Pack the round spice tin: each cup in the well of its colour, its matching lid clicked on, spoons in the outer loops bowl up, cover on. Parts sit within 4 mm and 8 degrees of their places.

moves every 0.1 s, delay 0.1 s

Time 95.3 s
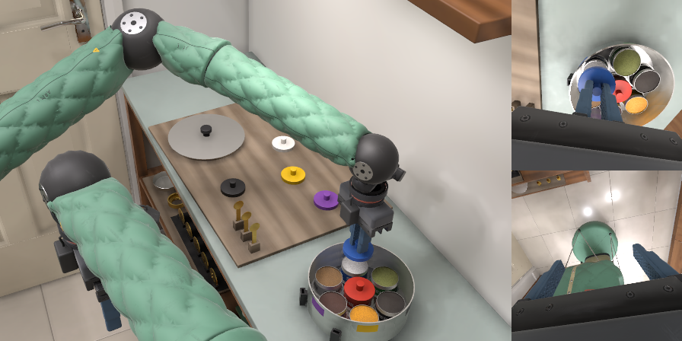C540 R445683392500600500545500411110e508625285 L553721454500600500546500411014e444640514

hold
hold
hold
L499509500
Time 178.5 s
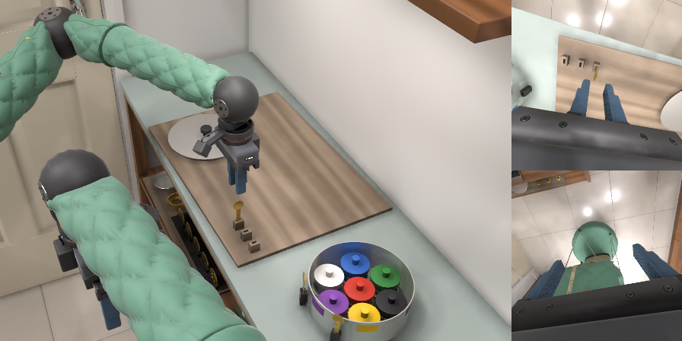C540 R445683392500600500545500411110e508625285 L493714489500600500454500589023e390662562

hold
hold
hold
L499507499e504503499
L499517499e504507500
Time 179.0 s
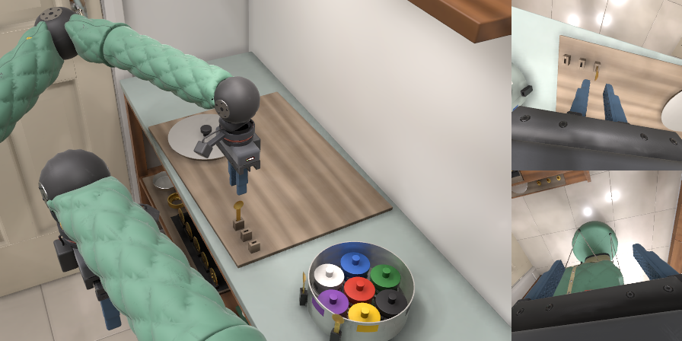C540 R445683392500600500545500411110e508625285 L493714489500600500454500589023e390662562

L499521500
L499520500
L499517499
L498513499
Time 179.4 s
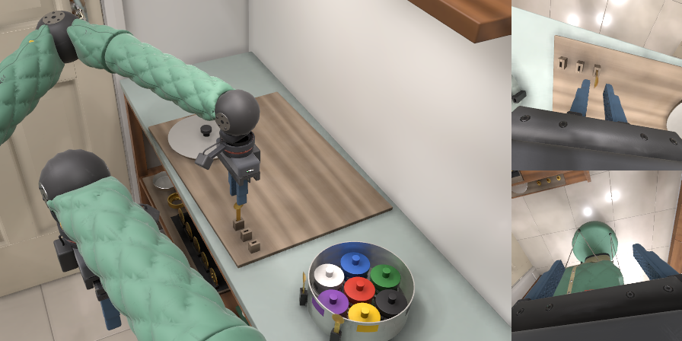C540 R445683392500600500545500411110e508625285 L493722489500600500454500589023e390665562

L499506499
hold
hold
L499499500500500500477
